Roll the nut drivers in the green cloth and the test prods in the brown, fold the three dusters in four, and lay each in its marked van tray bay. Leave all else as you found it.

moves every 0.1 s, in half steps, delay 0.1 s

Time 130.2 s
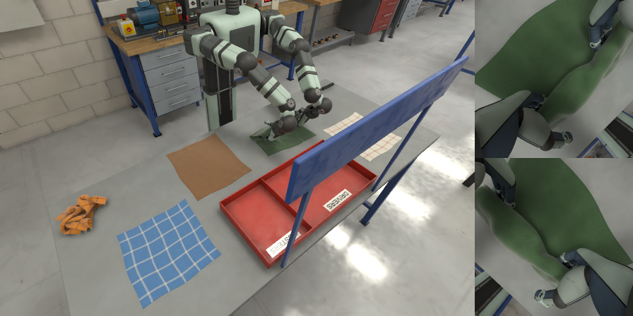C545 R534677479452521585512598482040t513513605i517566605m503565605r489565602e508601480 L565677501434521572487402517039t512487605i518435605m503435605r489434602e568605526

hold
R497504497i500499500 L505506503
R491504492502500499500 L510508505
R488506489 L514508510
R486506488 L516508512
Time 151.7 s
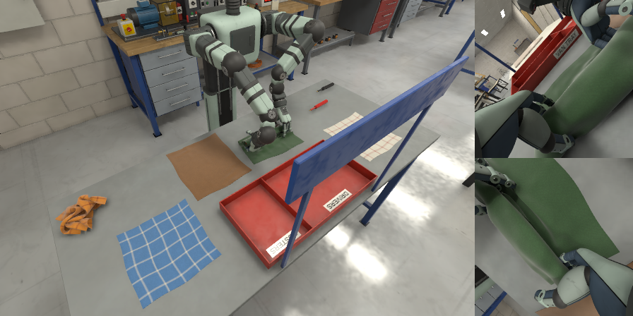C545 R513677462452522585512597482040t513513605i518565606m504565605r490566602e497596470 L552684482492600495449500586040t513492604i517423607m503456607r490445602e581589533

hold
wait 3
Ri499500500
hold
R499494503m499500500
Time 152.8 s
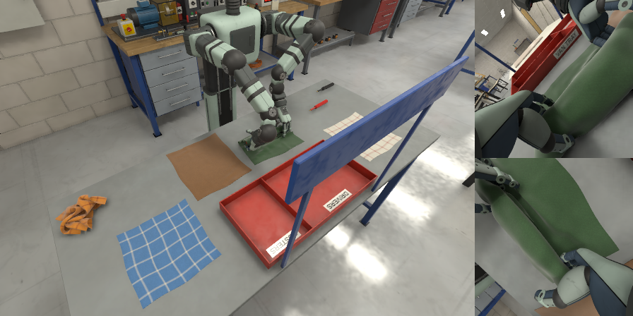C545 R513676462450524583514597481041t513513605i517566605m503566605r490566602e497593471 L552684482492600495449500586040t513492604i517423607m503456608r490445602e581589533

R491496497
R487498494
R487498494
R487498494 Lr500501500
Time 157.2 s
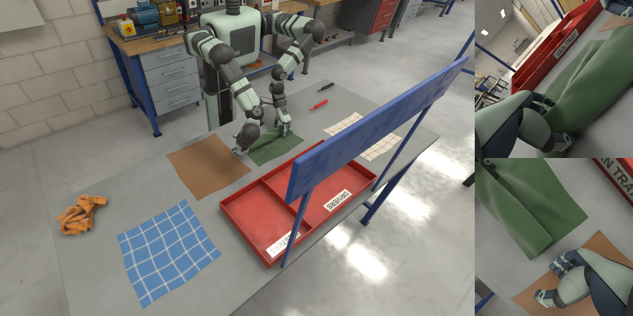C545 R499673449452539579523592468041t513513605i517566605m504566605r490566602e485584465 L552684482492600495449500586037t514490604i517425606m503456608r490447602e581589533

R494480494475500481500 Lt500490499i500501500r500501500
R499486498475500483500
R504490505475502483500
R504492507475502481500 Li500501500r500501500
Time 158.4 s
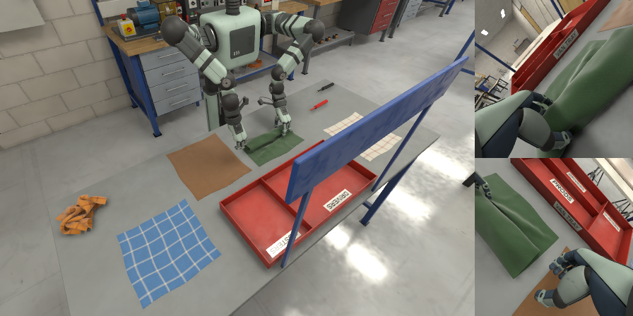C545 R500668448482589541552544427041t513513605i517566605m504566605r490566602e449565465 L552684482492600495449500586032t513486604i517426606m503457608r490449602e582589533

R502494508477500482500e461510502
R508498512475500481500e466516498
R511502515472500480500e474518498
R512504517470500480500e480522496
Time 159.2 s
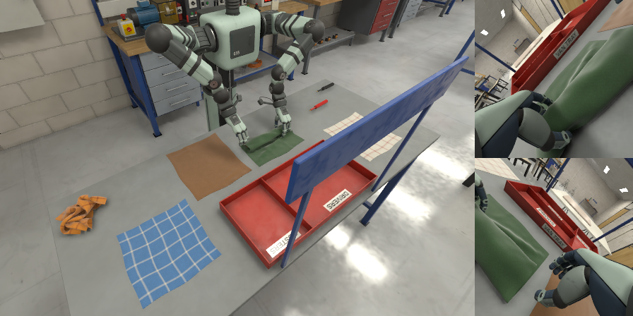C545 R504668451509599506558500419041t513513605i517566605m504566605r490566602e435571464 L552684482492600495449500586032t513486604i517426606m503457608r490450602e582589533

hold
hold
hold
R507500508500502500500t500497500i500503500m500503500r500504500
R516502512t500493500i500507500m500507500r500507500
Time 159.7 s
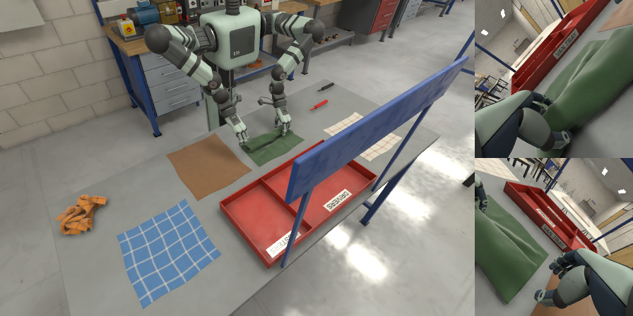C545 R504668451509599506558500419041t513513605i517566605m504566605r490566602e435571464 L552684482492600495449500586031t513486604i517427606m503457608r490450602e582589533

R519504515500502500500t500490500i500510500m500510500r500510500
R520504517t500489500i500511500m500511500r500511500
R520504517501502497500t500488500i500511500m500511500r500511500
R519502515t500488499i500510500m500511500r500510500
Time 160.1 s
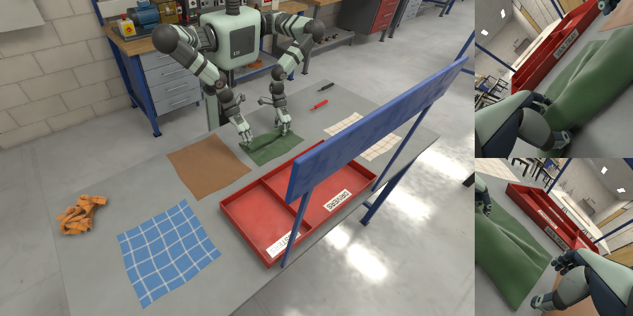C545 R509670454509599506557500418063t513502605i517577605m504577605r490577602e442570463 L552684482492600495449500586031t513486604i517427606m503457608r490450602e582589533

R519502515502502499500t500490498i500510499m500511500r500510500
R520504517500502500500r500508500
R520504517499502498500
R518502515
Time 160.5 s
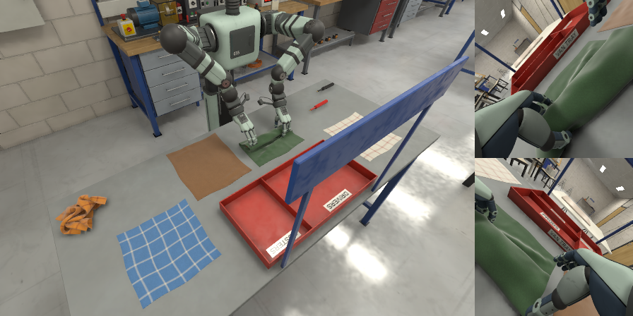C545 R513671456510599507556500417081t513491603i518589604m504589605r490590603e448570462 L552684482492600495449501586031t513486604i517427606m503457608r490450602e582589533

R518502515502502499500t500499500
R519502515
R519504515499502498500
R519504513499504498500
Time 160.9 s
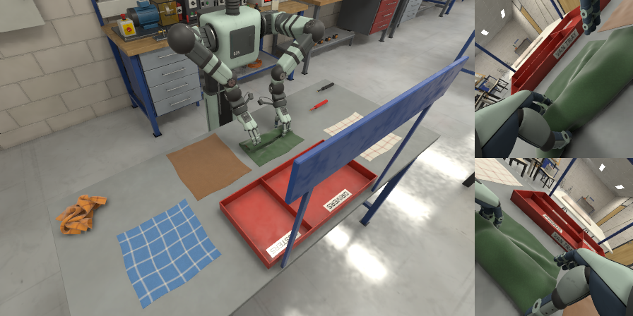C545 R517672459511599508555500416081t513489603i518589604m504590605r490590602e455570462 L552684482492600495449501586031t513486604i517427606m503457608r490450602e582589533

R511500509
R504500505500500500500
hold
hold
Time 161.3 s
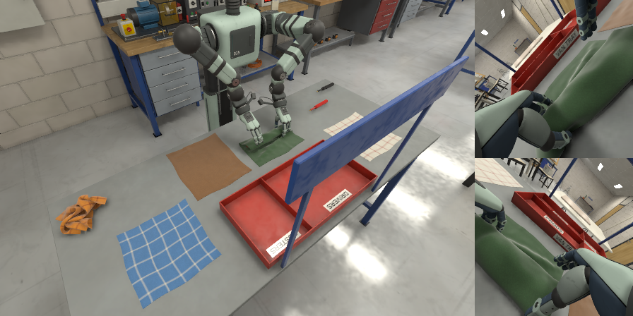C545 R519672460512599508554500416081t513489603i518589604m504590605r490590602e459570462 L552684482492600495449501586031t513486604i517427606m503457608r490450602e582589533

R501508504
R502516506
R502520506499500503500
R502522506
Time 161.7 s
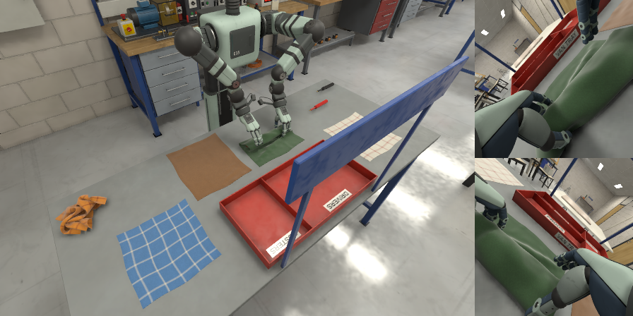C545 R519675461511599507554500416081t513489603i518589604m504590605r490590602e460572462 L552684482492600495449501586031t513486604i517427606m503457608r490450602e582589533

R502522506
R502520506498500501500
R501516504
R499512504
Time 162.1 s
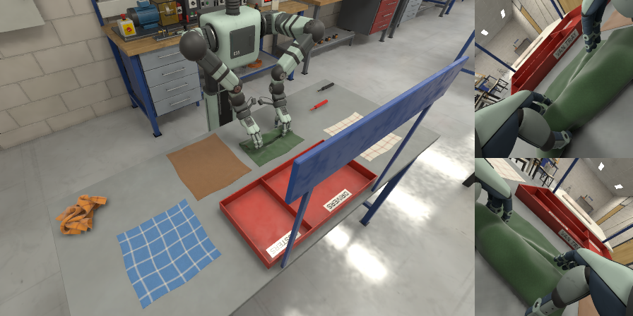C545 R520680461510599507554500416081t513489603i518589604m504590605r490590602e464576461 L552684482492600495449500586031t513486604i517427606m503457608r490450602e582589533

R499512503
R501512502
R501512502
R499510503
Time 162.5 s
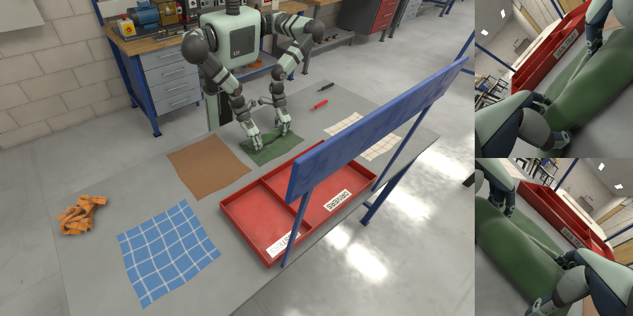C545 R520683461510599507554500416081t513489603i518589604m504590605r490590602e465578460 L552684482492600495449501586031t513486604i517427606m503457608r490450602e582589533

hold
hold
R501500504
hold
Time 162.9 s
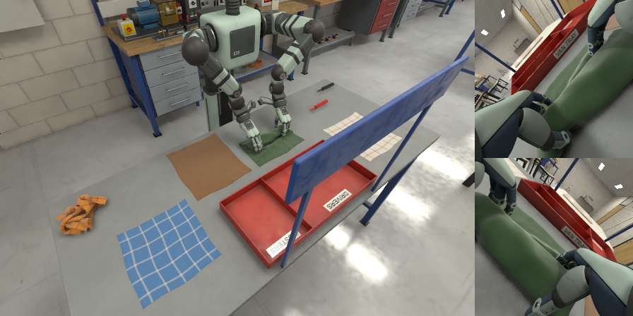C545 R519684462510599507554500416081t513489603i518589604m504590605r490590602e465579460 L552684482492600495449501586031t513486604i517427606m503457608r490450602e582589533

R501498502t500502501i500498501m500498500r500498500
Rt500505501i500495501m500495500r500495500
hold
Rt500504501i500495501m500495500r500496500
Rt500506500i500495500m500495500r500496500
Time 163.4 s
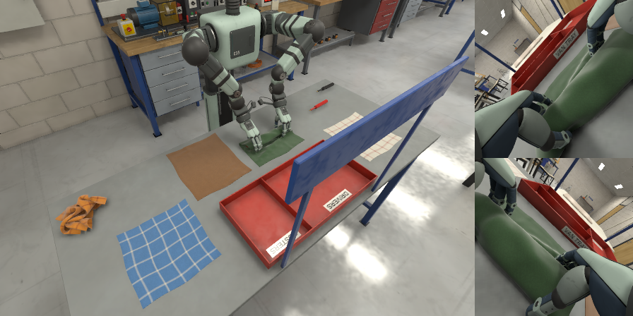C545 R519684461510599507554500416078t513494604i517584605m504585605r490586603e465579460 L552684482492600495449501586031t513486604i517427606m503457608r490450602e582589533

Ri500495500m500495500r500496500
Rm500495500r500496500
Rt500505500i500496500m500495500r500496500
Rt500506500i500496500m500495500r500496500
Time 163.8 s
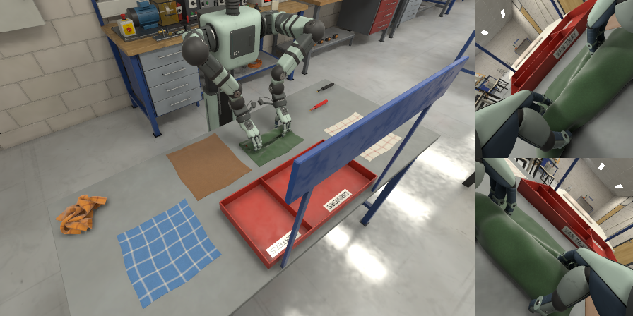C545 R519684461510599507554500416067t513499604i517579605m504580605r490582603e465579460 L552684482492600495449500586031t513486604i517427606m503457608r490450602e582589533

Rt500506500i500496500m500495500r500496500
Rt500505500i500496500m500495500r500496500
Rt500505500i500496500m500495500r500496500
Rt500505500i500496500m500495500r500496500
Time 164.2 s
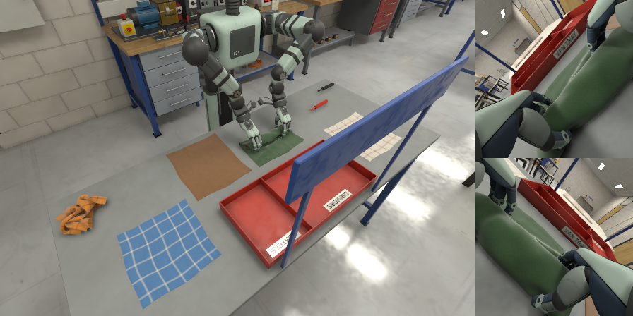C545 R519684461510599507554500416056t513505604i517574605m504574605r490577602e465579460 L552684482492600495449500586031t513486604i517427606m503457608r490450602e582589533

Rt500505500i500496500m500495500r500496500
Rt500504500i500495500m500495500r500496500
Rt500504500i500495500m500495500r500495500
Rt500504500i500495500m500495500r500495500
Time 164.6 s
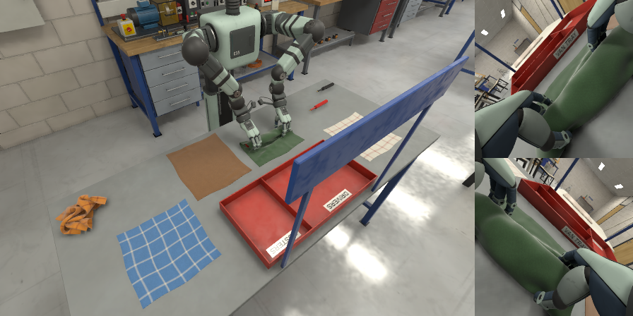C545 R519684461510599507554500416045t513511604i517569605m504568605r490572602e465579460 L552684482492600495449501586031t513486604i517427606m503457608r490450602e582589533

Rt500504500i500495500m500495500r500495500
Rt500504500i500495500m500495500r500495500
Rt500504500i500495500m500495500r500495500
Rt500504500i500494500m500495500r500495500
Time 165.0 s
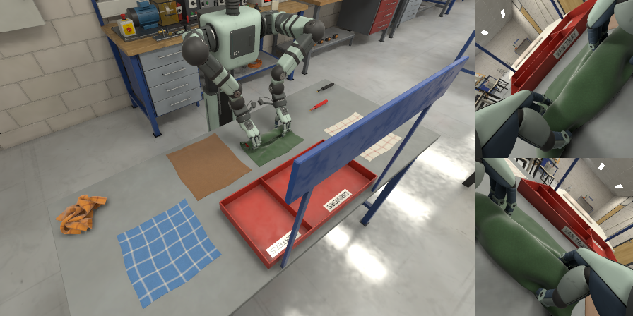C545 R519684461510599507554500416034t513516604i517563605m504561605r490565602e465579460 L552684482492600495449500586031t513486604i517427606m503457608r490450602e582589533

Rt500504500i500494500m499495500r500494500
Rt500504500i500494500m499499500r500494500
Rt500505500i500493500r500494500 Lt500491499
Ri500493500r500494500
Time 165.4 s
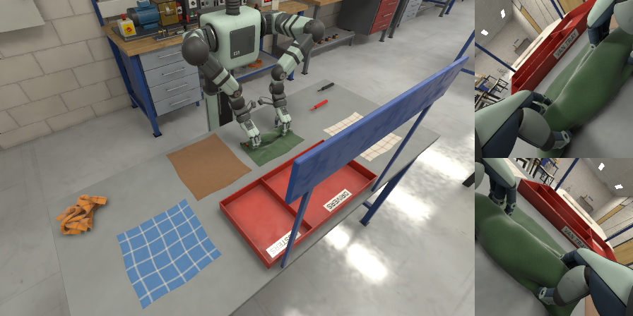C545 R520684461510599506554500416029t513517605i517558606m503558606r490558603e465579460 L552684482492600495449501586031t513486604i517427606m503457608r490450602e582589533

Rt500506499i500491499r500494500
Rt500507500i500496499r500494500
Rt500505499i500493498m500498499r500495499
Rt501509498i500491497m501497499
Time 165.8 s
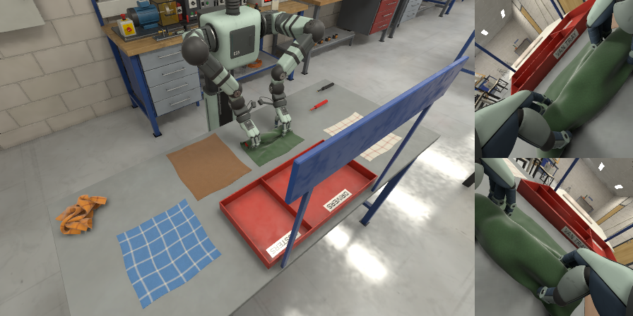C545 R520683461511599506554500416027t512518605i518557606m503558606r490553603e465579460 L552684482492600495449500586031t513486604i517427606m503457608r490450602e582589533

Rt501510498i500490498m501496499
Rr500498499
Rm500499500
hold
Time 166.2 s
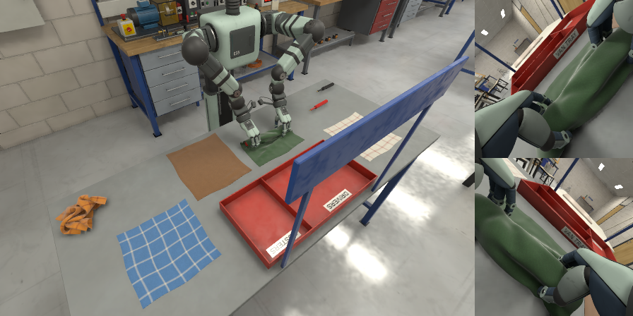C545 R520683461511599506554500416023t513519605i518555606m504555605r490551602e465579460 L552684482492600495449500586031t513486604i517427606m503457608r490450602e582589533

Rt501510498m500499500
hold
Ri499491498
Rt501509498 Lt500491499
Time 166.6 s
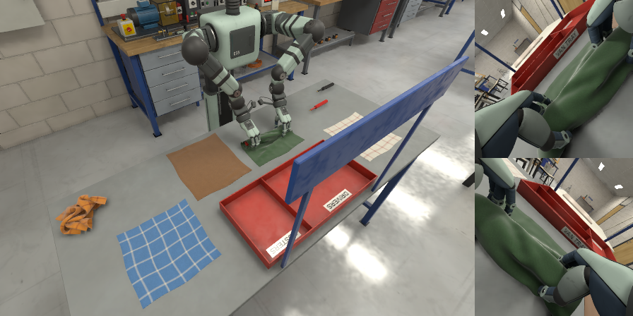C545 R519683461510599506554500416019t512521604i518552606m504554605r490551602e465579460 L552684482492600495449500586031t513485604i517427606m503457608r490450602e582589533

Rt501506499m500499500 Li500501500r500501500
Rt501507499i500494498 Lt500492499
Rt501507499i500493498m500499500
Rm500499500
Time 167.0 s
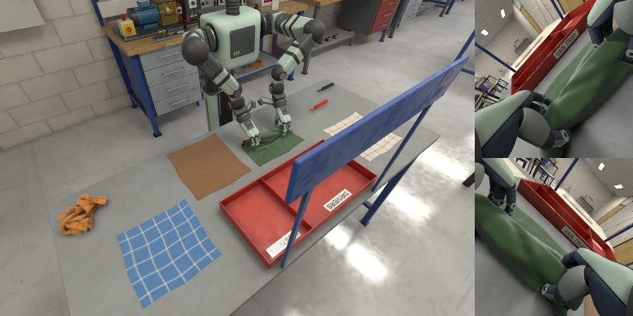C545 R519684461510599506554500416014t512525604i518550606m504553605r490550602e465579460 L552684482492600495449500586028t513483604i517427606m503457607r490450602e582589533

Li500501500
Rt501504499m500499500 Lt500492499
Rt501503499i500495499
Rt501504499 Lr500501500
Rt501505499i500494498m500499500
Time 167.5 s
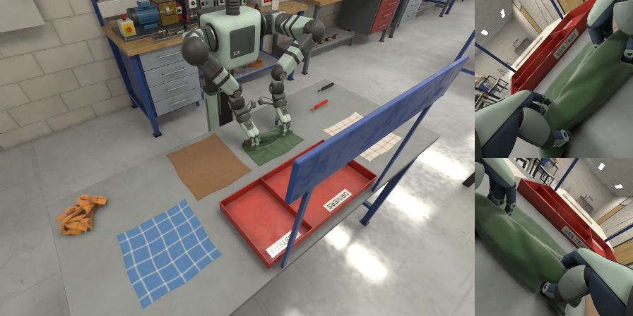C545 R519684461510599507554500416011t512527604i518549606m504552605r490550602e465579460 L552684482492600495449500586028t513483604i517428606m503457607r490450602e582589533

Rt501506499i499493498
Rt501507499m500499500 Li500501500
Rt501507498
Rm500499500
Rt501507498i500492498
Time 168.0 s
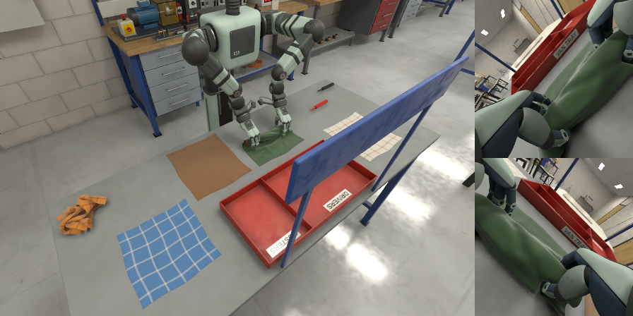C545 R519684461510599507554500416011t512527604i517549606m504551605r490550602e465579460 L552684482492600495449500586027t513483604i517429606m503457607r490451602e582589533

Lt500492499
hold
hold
Rt501507498m500499500 Lr500501500
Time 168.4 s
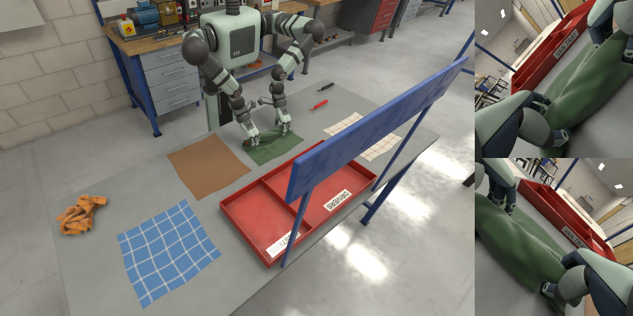C545 R519684461510599507554500416010t512527604i518549606m504550605r490550602e465579460 L552684482492600495449500586027t513483604i517429606m503457607r490451602e582589533

R501498502506498504500 L499496503506498504500t500491499
R501496502516498510500 L501494502516498510500
R501494502521500514500 L501492502521498514500i500501500e514498510
R501492502522500516500t501505499i499494498m500501500 L501490502524498515500
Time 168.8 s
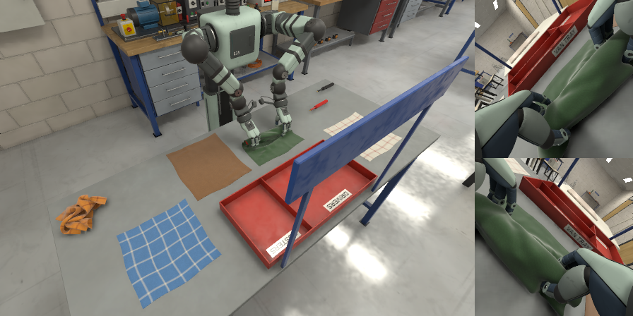C545 R519683462504599516554512417009t512527604i518549606m504549605r490550602e465576461 L551683482485599504448489585025t512481604i517429606m503458607r490452602e583588534

R503490501522498516500t500503500i499495498 L501490502524500515500i500501500r500501500
R501488502523498513500 L501488502523500513500
R499490503523500513500 L499490503523498513500i500501500
R500492500522500516500e509500501 L499492503523498513500
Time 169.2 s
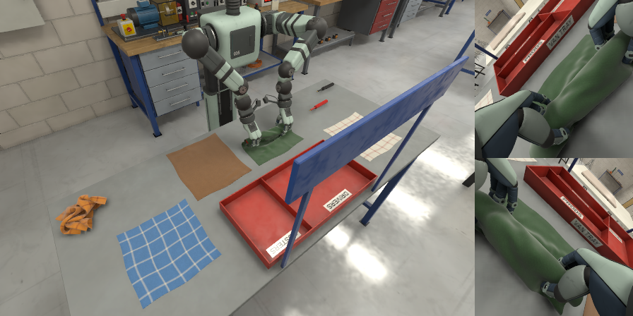C545 R519681462493594533552532421009t512527604i517547605m504550605r490550602e465573462 L551681482474594522450468580023t513480604i517429606m503459607r490453602e584587535

R503492501522498516500 L499492503523498513500t501493498i500502500r500501500
R501492502524498515500 L501494504523498513500
R499492503524498515500 L501494504522498516500
R499494503522500516500 L501494504522498516500
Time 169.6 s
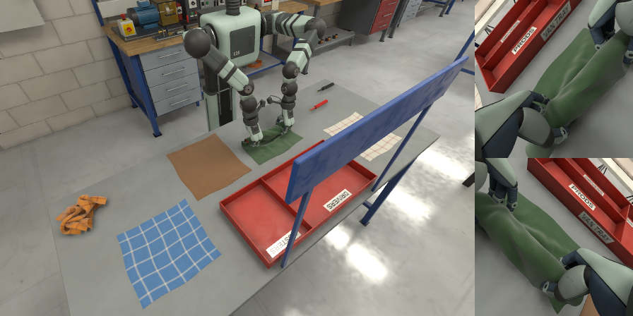C545 R519680462483586547549549428009t512527604i517547605m504550605r490550602e467574462 L551680483465587535453451573021t513478604i517429606m503459607r490453602e582587534

R501494502522500516500t501504499i500496499 L499492504523500513500
R501494502521498514500i500495499 L499494504523500513500
R499494503521498514500t501505499m500499500 L499494503524498515500
R499496503522500516500t501506498i500494498 L501496502522498516500
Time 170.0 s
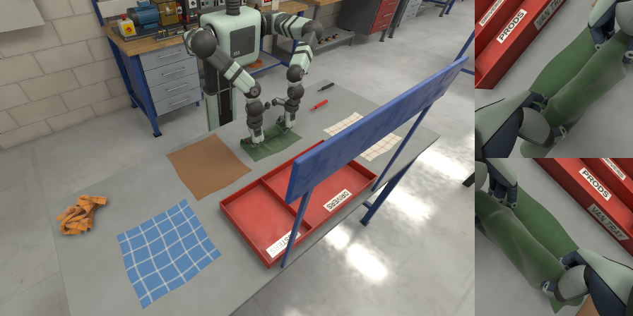C545 R518678463472573562542568439008t513528604i518547606m504550605r490550602e474576463 L550678484454573551459432561016t514475603i517431606m503462605r490454602e578590530

R499496504524500515500t501507498i500493498 L499496504521498514500
R501496504522498516500m500499500 L500496506523500513500
R499496503522498516500 L500496506524500515500
R499496503522498516500i499494498 L500498506522498516500m500502499
